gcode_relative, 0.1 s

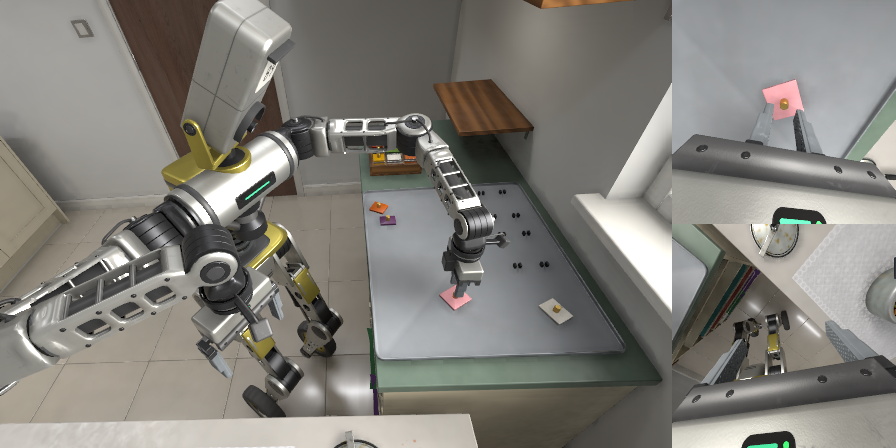R 319 -244 243, 0 0 -100, 0 -100 0, 110. L 535 182 54, 0 0 -100, 57 -82 0, 29. Base. Camera 634 -375 753, -47 57 -67, 82 57 -8

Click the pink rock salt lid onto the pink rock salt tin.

T2 G91 G1 X-0.5 Y0.1 Z-8.6
